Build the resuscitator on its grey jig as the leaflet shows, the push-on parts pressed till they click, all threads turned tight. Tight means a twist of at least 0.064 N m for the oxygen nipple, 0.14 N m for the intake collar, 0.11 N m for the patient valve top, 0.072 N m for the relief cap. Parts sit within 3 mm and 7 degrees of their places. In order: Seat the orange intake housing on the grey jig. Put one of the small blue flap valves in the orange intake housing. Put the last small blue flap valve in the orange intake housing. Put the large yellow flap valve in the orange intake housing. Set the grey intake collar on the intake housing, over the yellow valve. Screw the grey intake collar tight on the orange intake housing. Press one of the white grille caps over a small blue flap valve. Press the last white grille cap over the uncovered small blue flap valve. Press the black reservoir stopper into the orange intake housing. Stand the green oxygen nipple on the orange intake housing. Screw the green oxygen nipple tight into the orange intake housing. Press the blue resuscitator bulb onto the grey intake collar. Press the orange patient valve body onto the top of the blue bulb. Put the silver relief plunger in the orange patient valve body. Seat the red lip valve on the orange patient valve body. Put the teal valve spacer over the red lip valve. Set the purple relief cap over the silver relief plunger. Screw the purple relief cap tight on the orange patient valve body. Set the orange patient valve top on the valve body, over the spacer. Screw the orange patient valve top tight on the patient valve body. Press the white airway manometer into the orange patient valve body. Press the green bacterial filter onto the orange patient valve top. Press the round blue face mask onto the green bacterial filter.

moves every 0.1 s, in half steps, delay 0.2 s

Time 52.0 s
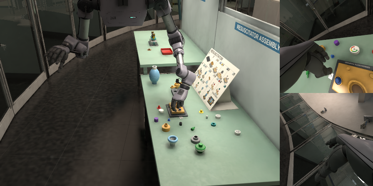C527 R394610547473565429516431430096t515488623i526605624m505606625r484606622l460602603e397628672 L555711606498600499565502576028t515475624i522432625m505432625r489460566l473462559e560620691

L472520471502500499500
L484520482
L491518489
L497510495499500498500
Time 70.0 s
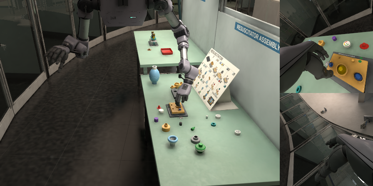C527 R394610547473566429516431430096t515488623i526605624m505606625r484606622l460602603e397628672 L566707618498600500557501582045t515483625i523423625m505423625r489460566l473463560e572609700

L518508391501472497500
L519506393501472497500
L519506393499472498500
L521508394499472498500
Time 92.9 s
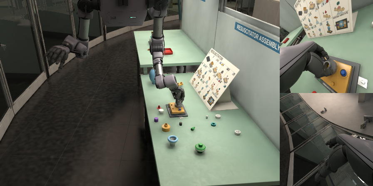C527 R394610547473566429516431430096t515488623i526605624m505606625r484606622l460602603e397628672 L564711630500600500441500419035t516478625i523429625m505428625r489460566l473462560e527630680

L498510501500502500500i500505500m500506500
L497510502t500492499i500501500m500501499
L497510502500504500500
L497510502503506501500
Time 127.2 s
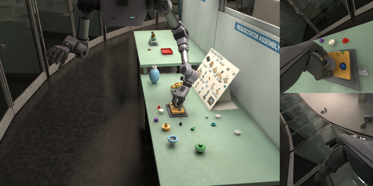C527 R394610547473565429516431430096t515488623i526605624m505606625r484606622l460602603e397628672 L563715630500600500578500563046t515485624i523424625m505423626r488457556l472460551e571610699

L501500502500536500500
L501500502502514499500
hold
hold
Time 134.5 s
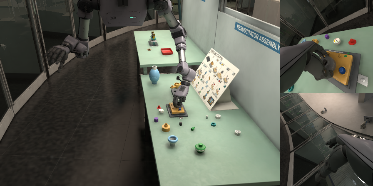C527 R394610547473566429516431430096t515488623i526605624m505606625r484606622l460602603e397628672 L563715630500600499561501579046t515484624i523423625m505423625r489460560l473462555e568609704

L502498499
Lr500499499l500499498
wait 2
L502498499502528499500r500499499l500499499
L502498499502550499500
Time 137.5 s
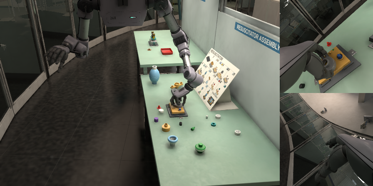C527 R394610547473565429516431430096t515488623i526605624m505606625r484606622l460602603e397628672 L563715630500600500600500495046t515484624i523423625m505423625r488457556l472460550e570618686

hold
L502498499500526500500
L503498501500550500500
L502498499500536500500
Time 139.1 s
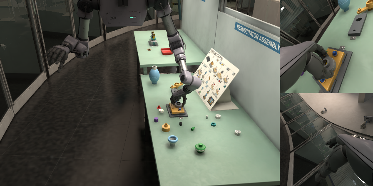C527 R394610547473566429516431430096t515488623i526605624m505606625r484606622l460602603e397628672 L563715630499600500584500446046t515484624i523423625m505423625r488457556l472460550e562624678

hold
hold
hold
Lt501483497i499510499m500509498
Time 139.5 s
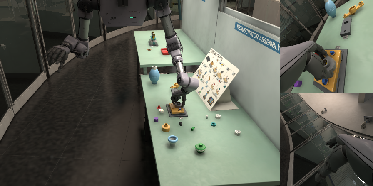C527 R394610547473565429516431430096t515488623i526605624m505606625r484606622l460602603e397628672 L563715630499600500571501429046t515484624i523423625m505423625r488457556l472460550e557627675

Lt500494500i500503500m500503500
Lt500501500i500499500m500499500
L502498499499498498500
Li500499500m500499500
L501500502500496500500t500501500i500499500m500499500
L500500500500486500500t500503500i500497500m500497500
L500500500500472500500t500506500i501494500m500494500r500501503l500501502
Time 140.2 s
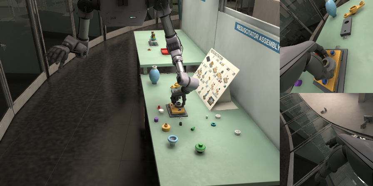C527 R394610547473566429516431430096t515488623i526605624m505606625r484606622l460602603e397628672 L564715630500600500571500430050t515486624i523421625m505421625r488457556l472460550e557627675

L500500500500442500500t500505500i500496500m500495500r500502506l501502505
L501500502500412500500t500502500m500498500r500503507l501502506
L501498502500398500500r500501506l501502506
L498500501498396501500r500500504l500501504
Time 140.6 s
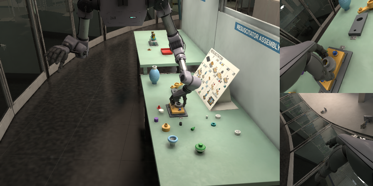C527 R394610547473565429516431430096t515488623i526605624m505606625r484606622l460602603e397628672 L563715630501600500591499458061t515491624i524416626m505415625r488459560l473461554e562624678

L494500499497394502500r500500503
L497500499498394501500l500500501
L500500500498394501500l500500501
L500500500497402499500
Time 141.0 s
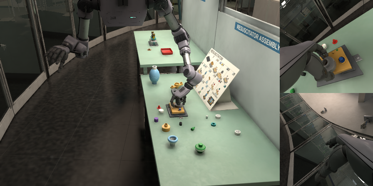C527 R394610547473566429516431430096t515488623i526605624m505606625r484606622l460602603e397628672 L563715630500600501594499534060t515491624i524416626m505416625r489460565l473463559e572614691

L498498501497440499500
hold
hold
hold
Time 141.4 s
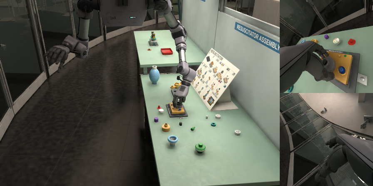C527 R394610548473566429516431430096t515488623i526605624m505606625r484606622l460602603e397628672 L563715630500600500561500579060t515491624i524416626m505416625r489460566l473463559e569609703

hold
hold
L500502500
hold
hold
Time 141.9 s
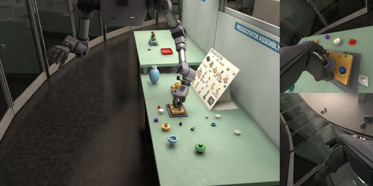C527 R394610547473566429516431430096t515488623i526605624m505606625r484606622l460602603e397628672 L563715630500600500561500579060t515491624i524416626m505416625r489460566l473463559e568609703

hold
Lt500496500i500503500m500504500
Lt500495500i500505500m500505500
Lt500495500m500505500
Lt500496500i500505500m500505500
Lt500501500i500505500m500505500
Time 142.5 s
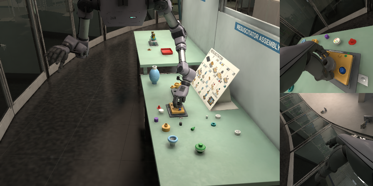C527 R394610547473566429516431430096t515488623i526605624m505606625r484606622l460602603e397628672 L563715630500600500561500579054t515488624i524418626m505419625r489460566l473463559e568609703

Lt500501500i500505500m500505500
Lt500495500i500502500m500502500
Lt501484498i500505499m500505498r500499498l500500498
Lt502475496i499509498m500508497r500500497
Lt502476495i499510498m500510497l500500497
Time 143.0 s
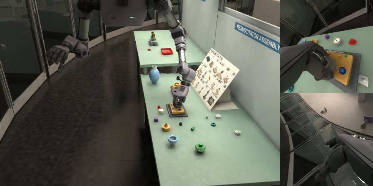C527 R394610547473565429516431430096t515488623i526605624m505606625r484606622l460602603e397628672 L563715630500600500561500579049t515488624i523423626m505424626r489460566l473463559e568609703

Lt502476495i499513498m500513497r500500497
Lr500500497l500500498
L499498498l500500498
Lr500500497l500500498
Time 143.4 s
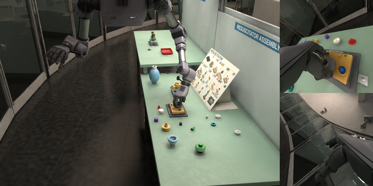C527 R394610547473566429516431430096t515488623i526605624m505606625r484606622l460602603e397628672 L563715630500600500561500579046t514484624i523423625m505423625r489460563l473463557e568609703

hold
Lr500499497l500499498
hold
L501498497
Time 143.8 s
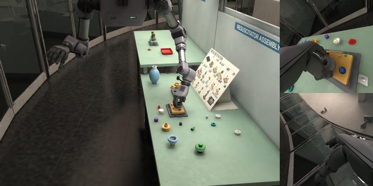C527 R394610547473566429516431430096t515488623i526605624m505606625r484606622l460602603e397628672 L563715630500600500561500579046t514484624i523423625m505424625r489460559l473463554e568609703

Lt503476495r500499499l500499498
hold
hold
L499498498500526500500r500499499l500499499
L500498500500548500500
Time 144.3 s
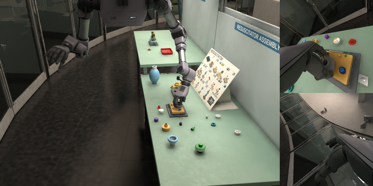C527 R394610547473566429516431430096t515488623i526605624m505606625r484606622l460602603e397628672 L563715630500600500561500579046t515485624i523424625m505424625r488458557l472461551e568609703

L500496500500534500500
L500496500501512502500
L500498500
hold
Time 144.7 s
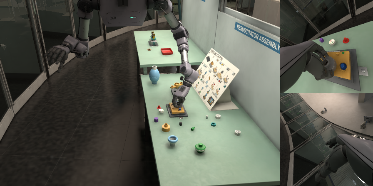C527 R394610547473566429516431430096t515488623i526605624m505606625r484606622l460602603e397628672 L563715630501600500578500563046t516485624i523424625m505424625r488457556l472460551e571610699

L500498500500506500500
L500498500500528500500
L500498500500546500500
L500498500500536500500
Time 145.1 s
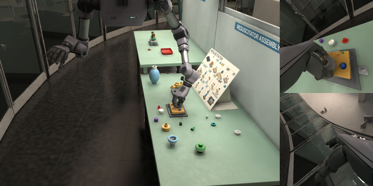C527 R394610547473566429516431430096t515488623i526605624m505606625r484606622l460602603e397628672 L563715630500600500581500559046t516485624i523423625m505424625r488457556l472460551e571610699

hold
Lt500476495i499512498m500511497
hold
L500498500500504500500
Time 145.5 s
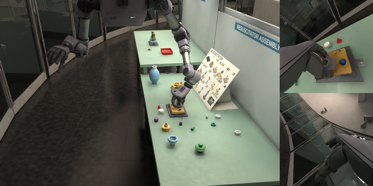C527 R394610547473566429516431430096t515488623i526605624m505606625r484606622l460602603e397628672 L563715630500600500591500541046t516485624i523423625m505424625r488457556l472460551e572612695

L500498500500526500500
L502498499500548500500
L502498499501536502500
hold
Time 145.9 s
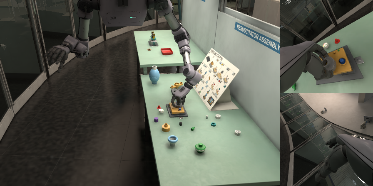C527 R394610547473566429516431430096t515488623i526605624m505606625r484606622l460602603e397628672 L563715630500600500596500529046t514484624i523423625m505424626r488457556l472460551e572613693

L500496500500502500500
hold
hold
L502498499500526500500
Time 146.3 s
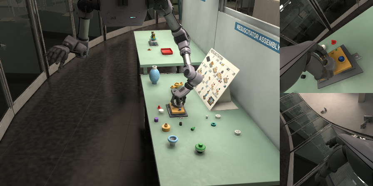C527 R394610547473566429516431430096t515488623i526605624m505606625r484606622l460602603e397628672 L563715630500600500598500518046t514485624i523423625m505424626r488457556l472460551e572615690

L502498499500550500500
L502498499500536500500
hold
hold
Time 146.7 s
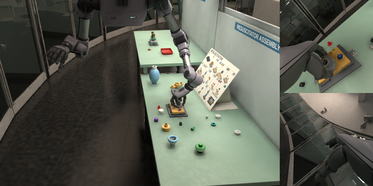C527 R394610547473565429516431430096t515488623i526605624m505606625r484606622l460602603e397628672 L563715630500600500600500496046t515484624i523423625m505424626r488457556l472460551e570617687

hold
L502498499500528500500
L502496499500550500500
L502496499500538500500
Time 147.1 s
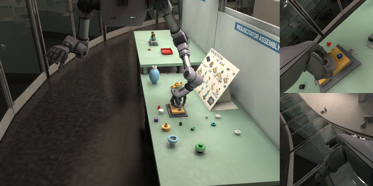C527 R394610547473566429516431430096t515488623i526605624m505606625r484606622l460602603e397628672 L563715630500600500600500492046t514484624i523423625m505424626r488457556l472460551e570618686

hold
hold
L502498499502528499500
L502498499502550499500
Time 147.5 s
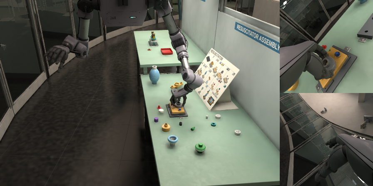C527 R394610547473566429516431430096t515488623i526605624m505606625r484606622l460602603e397628672 L563715630500600499595500470046t514484624i523423625m505424626r488457556l472460551e566621682

L502496499500534500500t503476495m500513496
L502496499500514500500
hold
hold
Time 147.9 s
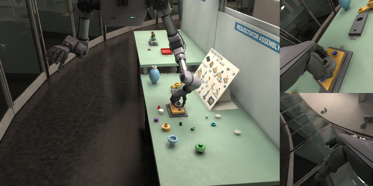C527 R394610547473565429516431430096t515488623i526605624m505606625r484606622l460602603e397628672 L563715630500600500586500448046t514484624i523423625m505424626r488457556l472460551e562624678

L503498501500526500500
L503498501500550500500
L502496499502538499500
hold
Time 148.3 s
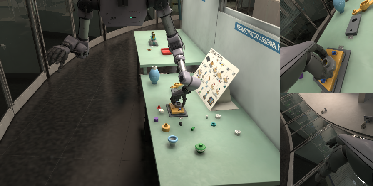C527 R394610547473566429516431430096t515488623i526605624m505606625r484606622l460602603e397628672 L563715630500600499577500437046t514484624i523423625m505424626r488457556l472460551e560625677

hold
L503496501500500500500
Lt502482497i499509499m500509498
Lt501494499i500503499m500503499
L503498501500498500500t500501500i500499500m500499500
hold
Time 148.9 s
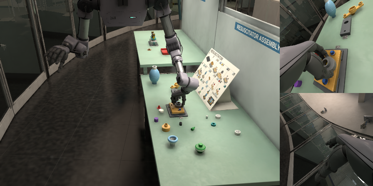C527 R394610547473566429516431430096t515488623i526605624m505606625r484606622l460602603e397628672 L563715630500600500570500429046t515484624i523423626m505423626r488457556l472460551e557627675

L503498501500498500500t500501500
L500498500500498500500i500499500m500499500
L500498500500496500500t500503500i500497500m500498500
L500500500500488500500t500506500i501493500m500493500r500501503l500501502
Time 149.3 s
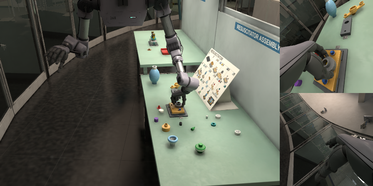C527 R394610547473565429516431430096t515488623i526605624m505606625r484606622l460602603e397628672 L564715630500600500571500430050t515486624i523421626m505421626r488457556l472460551e557627675

L500500500500474500500t500505500i500495500m500494499r500501505l501502505
L500500500500444500500t500502500m500497500r500501505l501502507
L500500500500418500500r500501506
L501500502498406501500m500501500r500501505l500500504
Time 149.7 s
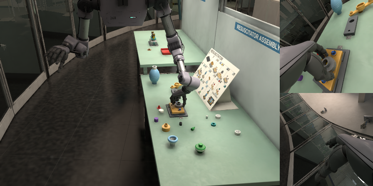C527 R394610547473566429516431430096t515488623i526605624m505606625r484606622l460602603e397628672 L563715630500600500581500442061t515491624i524415626m505415625r488458559l473462554e559626676

L498500501498404501500r500501504l500500502
L497498499498404501500
L497500499498406501500
L498500501498404501500r500500501
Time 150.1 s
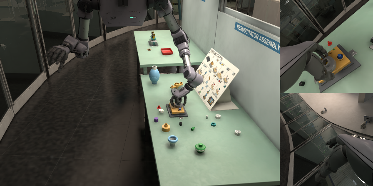C527 R394610547473566429516431430096t515488623i526605624m505606625r484606622l460602603e397628672 L563715630501600501600499509060t515491624i524415626m505416625r489460565l473462559e570617687

L497500499497404499500
L497500499497402499500
L497500499497410499500
L499498498497442499500
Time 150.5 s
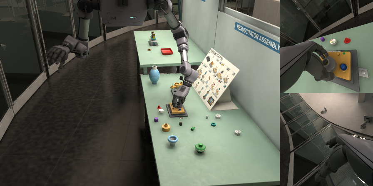C527 R394611547473566429516431430096t515488623i526605624m505606625r484606622l460602603e397628672 L563715630500600501569499573060t515491624i524415626m505416625r489460566l473462559e571610700

hold
hold
hold
hold
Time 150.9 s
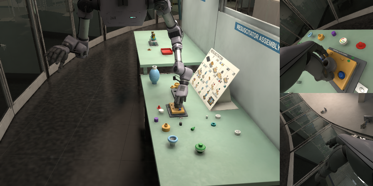C527 R394610547473566429516431430096t515488623i526605624m505606625r484606622l460602603e397628672 L563715629500600500540500592060t515491624i524415626m505416625r489460566l473462559e562610707

hold
L501502502
hold
hold
hold
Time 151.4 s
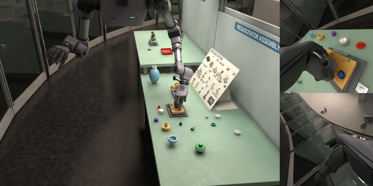C527 R394610547473566429516431430096t515488623i526605624m505606625r484606622l460602603e397628672 L563715629500600500540500592060t515491624i524415626m505416625r489460566l473462559e562610707

Lt500496500i500503500m500504500
L498502501t500495500i500504500m500505500
Lt500495500i500504500m500505500
Lt500496500i500505500m500505500
Lt500501500i500505500m500505500
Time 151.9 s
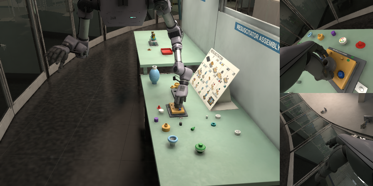C527 R394610547473566429516431430096t515488623i526605624m505606625r484606622l460602603e397628672 L563715630500600500540500592053t515487624i524418626m505420625r489460566l473462559e562610707

Li500505500m500502500
Lt501500500i500501500
L501500502t501490499i500503499m500504499r500500499
Lt501481498i499508499m500508498r500500497l500500498
Lt501476496i499512498m500512497
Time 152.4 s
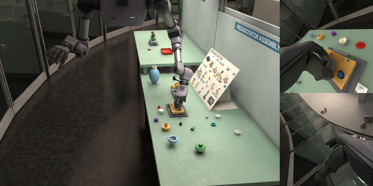C527 R394610547473565429516431430096t515488623i526605624m505606625r484606622l460602603e397628672 L563715629500600500540500592050t515488624i523422626m505423626r489460566l473462559e562610707

Lr500500497l500500497
Lt502477495i499514497m500514496r500500497
Ll500500498
Li499513498r500500497l500500498
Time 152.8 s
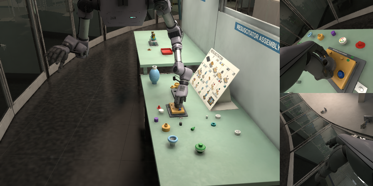C527 R394610547473566429516431430096t515488623i526605624m505606625r484606622l460602603e397628672 L563715630500600500540500592046t515485624i523423625m505424625r489460563l473462556e562610707

hold
L501498502500514500500m500512497r500499497l500499498
L501498502500540500500
L501498502500544500500r500499498l500499498
hold
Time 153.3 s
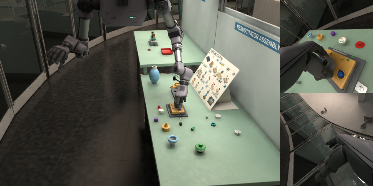C527 R394610547473565429516431430096t515488623i526605624m505606625r484606622l460602603e397628672 L563715630500600500544500590046t515485624i523423625m505424625r488459559l473462554e563610707

L500500500501506502500m500513496r500499498l500499498
hold
hold
L501500502500526500500
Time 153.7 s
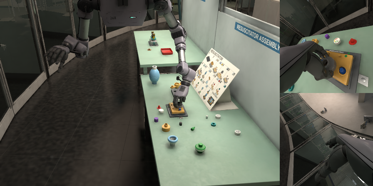C527 R394610547473566429516431430096t515488623i526605624m505606625r484606622l460602603e397628672 L563715630500600500561500580046t515484624i523423625m505424626r488458557l473461552e568609703

L501498502500550500500
L501498502500538500500
hold
hold
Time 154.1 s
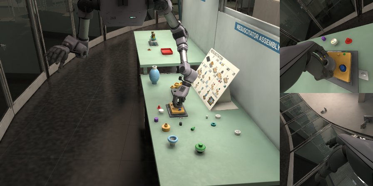C527 R394610547473565429516431430096t515488623i526605624m505606625r484606622l460602603e397628672 L563715630500600500575500567046t515484624i523423625m505424625r488458556l472460551e571610700

hold
L501500502500528500500
L501500502500550500500
L501498502500536500500
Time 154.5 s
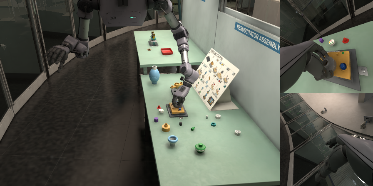C527 R394610547473565429516431430096t515488623i526605624m505606625r484606622l460602603e397628672 L563715630500600500578500563046t515484624i523423625m505424625r488458556l472460551e571610699

hold
hold
hold
L501500502500528500500
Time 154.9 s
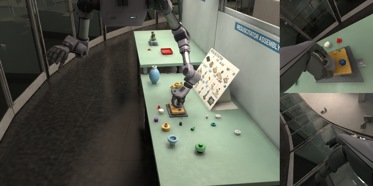C527 R394610547473565429516431430096t515488623i526605624m505606625r484606622l460602603e397628672 L563715630500600499591500542046t515484624i523423625m505424625r488458556l472460551e572612695

L501500502500550500500
L503498501501536502500
hold
hold
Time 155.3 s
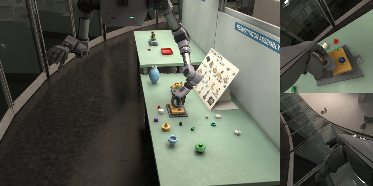C527 R394610547473565429516431430096t515488623i526605624m505606625r484606622l460602603e397628672 L563715630500600499597500524046t515484624i523423625m505424625r488458556l472460551e572614692

L501498502502528499500
L501498502502550499500
L503498501500536500500
hold
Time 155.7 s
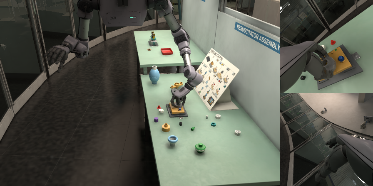C527 R394610547473566429516431430096t515488623i526605624m505606625r484606622l460602603e397628672 L563715630500600500599500510046t514484624i523423625m505424625r488458556l472460551e571616689

hold
hold
L503498501500528500500
L503498501500550500500
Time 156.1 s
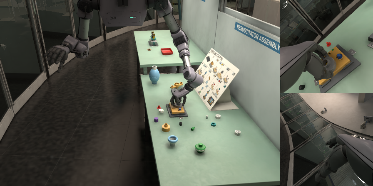C527 R394610547473565429516431430096t515488623i526605624m505606625r484606622l460602603e397628672 L563715630500600500600500494046t514484624i523423625m505424625r488458556l472460551e570618686

L503498501502534499500
L503498501502512499500
L503498501500502500500
hold
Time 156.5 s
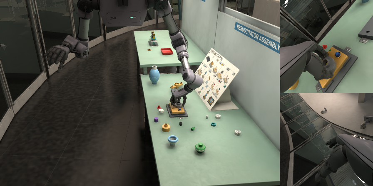C527 R394610547473565429516431430096t515488623i526605624m505606625r484606622l460602603e397628672 L563715630500600500596500471046t514484624i523423625m505424625r488458556l472460551e566621682

L503498501500504500500
L503498501500526500500
L503498501500546500500
L503498501502534499500
